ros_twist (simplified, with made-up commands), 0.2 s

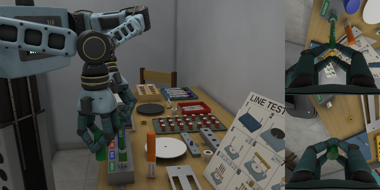R 519 -214 214, 0 0 -100, 99 15 0, 0, tips 19 0 127, 19 6 132, -19 0 127, -19 -6 133. L 478 -54 213, 46 -21 -86, 42 91 0, 9, tips 19 12 130, 19 -13 131, -19 -6 127, -19 5 127. Base. Camera 865 -627 487, -47 84 -29, 88 48 -2

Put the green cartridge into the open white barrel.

right_twist: {linear: {x: 0.000, y: 0.000, z: 0.000}, angular: {x: 0.00, y: 0.00, z: 0.00}}
right_gripper: {position: 0.000}
right_thumb: {thumb_x: 0.000, thumb_y: 0.000, thumb_z: 0.000}
right_index: {index_x: 0.000, index_y: 0.000, index_z: 0.000}
right_middle: {middle_x: 0.000, middle_y: 0.000, middle_z: 0.000}
right_ring: {ring_x: 0.000, ring_y: 0.000, ring_z: 0.000}
left_twist: {linear: {x: -0.002, y: 0.002, z: -0.068}, angular: {x: 0.00, y: 0.00, z: 0.00}}
left_gripper: {position: 0.000}
left_thumb: {thumb_x: 0.000, thumb_y: 0.000, thumb_z: 0.000}
left_index: {index_x: 0.000, index_y: 0.000, index_z: 0.000}
left_middle: {middle_x: 0.000, middle_y: 0.000, middle_z: 0.000}
left_ring: {ring_x: 0.000, ring_y: 0.000, ring_z: 0.000}
cmd_vel: {linear: {x: 0.000, y: 0.000}, angular: {z: 0.00}}
